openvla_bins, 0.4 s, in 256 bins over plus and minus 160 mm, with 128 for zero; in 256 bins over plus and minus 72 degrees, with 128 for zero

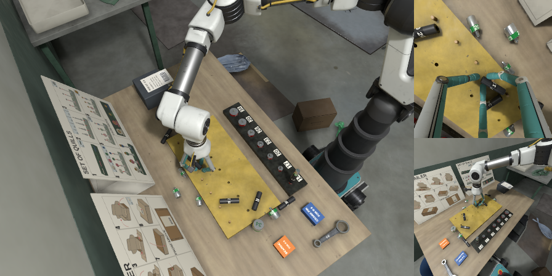R -24 102 1000, 3 49 87, -75 -56 34, 18, tips 0 -15 199, 14 8 199, -14 8 199. Base. Camera 946, -4 -49 -87

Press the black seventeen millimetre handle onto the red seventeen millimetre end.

128 128 128 128 128 128 16 128 134 128 128 129 128 128 128 128 128 128 128
